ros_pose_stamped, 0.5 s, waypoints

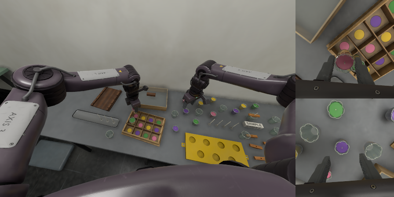R 492 -345 972, 0 0 -100, -31 95 0, 58. L 527 12 967, 1 0 -100, -95 -31 -1, 40. Base. Head -9 52. Camera 132 -15 1560, 61 -9 -79, -15 -99 0
right_pose: {position: {x: 0.4921, y: -0.3446, z: 0.9722}, orientation: {x: 0.158, y: -0.987, z: 0.002, w: 0.001}}
right_gripper: {position: 0.0577}
left_pose: {position: {x: 0.5267, y: 0.0117, z: 0.9666}, orientation: {x: -0.810, y: 0.586, z: -0.001, w: 0.003}}
left_gripper: {position: 0.0396}
base: {forward: 0.0000, left: 0.0000, turn_left: 0.000}
head: {pan: -0.153, tilt: 0.901}

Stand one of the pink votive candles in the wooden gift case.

right_pose: {position: {x: 0.4920, y: -0.3442, z: 0.9723}, orientation: {x: 0.158, y: -0.987, z: 0.003, w: 0.001}}
left_pose: {position: {x: 0.5273, y: 0.0121, z: 0.9532}, orientation: {x: -0.810, y: 0.586, z: 0.000, w: 0.002}}
left_gripper: {position: 0.0349}
base: {forward: 0.0001, left: 0.0000, turn_left: 0.000}
head: {pan: -0.151, tilt: 0.900}
